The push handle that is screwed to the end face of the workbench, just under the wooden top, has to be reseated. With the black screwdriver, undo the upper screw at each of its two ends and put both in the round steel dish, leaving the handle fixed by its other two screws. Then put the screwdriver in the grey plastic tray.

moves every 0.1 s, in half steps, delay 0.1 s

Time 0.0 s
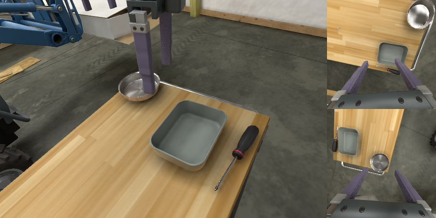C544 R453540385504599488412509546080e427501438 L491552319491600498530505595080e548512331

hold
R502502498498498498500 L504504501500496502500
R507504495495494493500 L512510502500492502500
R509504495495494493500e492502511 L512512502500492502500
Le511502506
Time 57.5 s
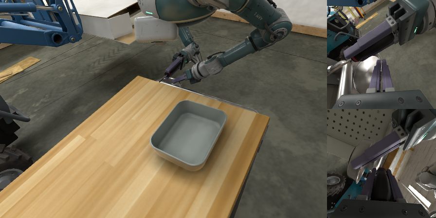C544 R486627430444500417534409477030e498583505 L494643438433558547572535560004e576574401

R495500493520500531500
hold
hold
R500500500
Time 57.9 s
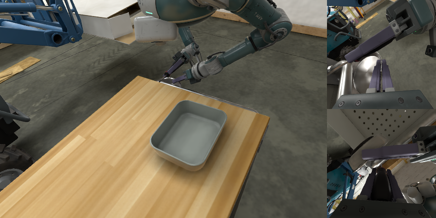C544 R486627430444500417558429461030e500582505 L494643438433558547572535560004e576574401

R503500506497502496500
R505500507477502463500
R503502504451500425500
R500502502436500405500
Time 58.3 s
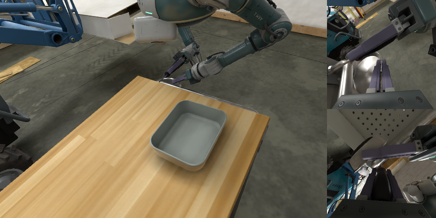C544 R487627431443500418551422465030e500582505 L493643437433558547572535560004e576574401

R500502500433500400500
R500502500433500398500
R500502500431498396500
R500500500431500398500
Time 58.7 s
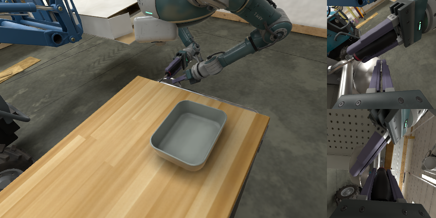C544 R487628431443500418490401507030e496584505 L493643437433558547572535560004e576574401

R502500498431500396500
R502500498433500396500
R500500500433500398500
R500500500431500398500
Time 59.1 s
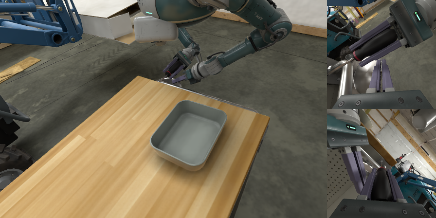C544 R487628431443500418432442546030e492586504 L493643437433558547572535560004e576574401

R500500498433500398500
R500498498431500396500
R502498500431500396500
R502498500433500398500
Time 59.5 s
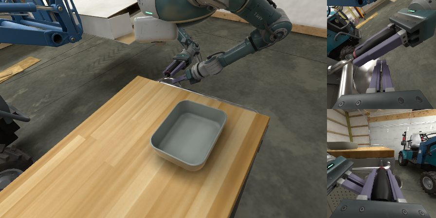C544 R487628431444500417420522555030e489588502 L493643437433558547572535560004e576574401

R500500498433500396500
R500498500433500396500
R500498500431502396500
R500498500431500396500
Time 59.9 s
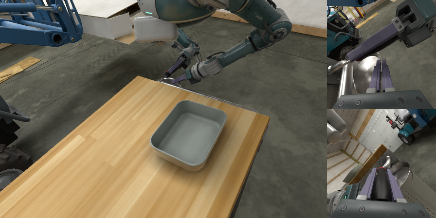C544 R487627431444500417459587528030e486589501 L493643437433558547572535560004e576574401

R500500500431500398500
R500500500433500398500
R500498500433500398500
R498498500433500396500
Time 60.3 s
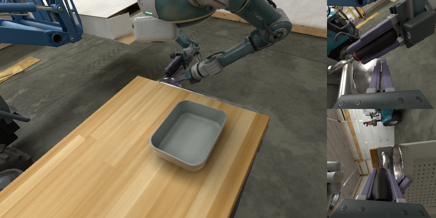C544 R487627431444500417525595482030e484591500 L493643437433558547572535560004e576574401

R498498502433500398500
R498500502431500396500
R500500500431500396500
R498500500431500396500
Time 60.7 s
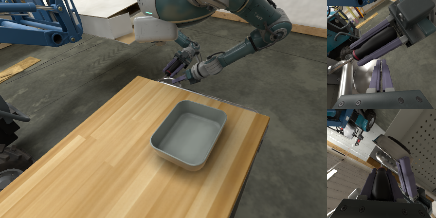C544 R487627431443500418575541449030e482591498 L493643437433558547572535560004e576574401

R498500500433500396500
R498502500433500396500
R498502500436500405500
R497500494458500438500
